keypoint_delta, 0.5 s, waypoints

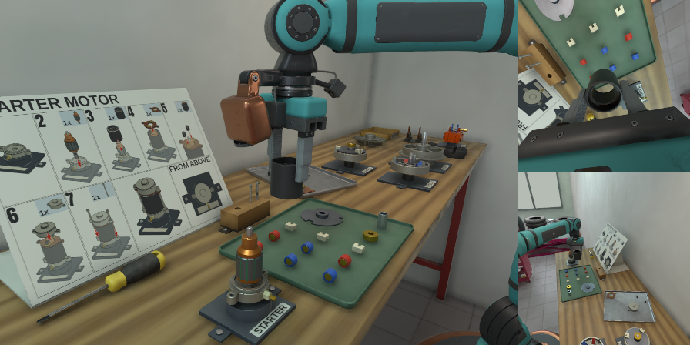R 53 168 579, 0 100 1, 63 1 -78, 55. Camera 339, 1 29 96, 100 -3 0

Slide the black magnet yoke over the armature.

R440487354504501493497500502
